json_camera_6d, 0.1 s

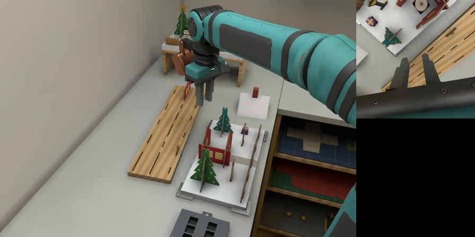R 76 -57 948, 1 80 60, -75 41 -53, 26. Camera 1497, -1 -80 -60
{"arm": {"position": [0.076, -0.057, 0.948], "rotation": [0.666, 0.439, -0.603, -0.746, 0.405, -0.529], "gripper": 0.026}}

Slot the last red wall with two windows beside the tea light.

{"arm": {"position": [0.067, -0.081, 0.992], "rotation": [0.484, 0.519, -0.705, -0.875, 0.305, -0.377], "gripper": 0.026}}
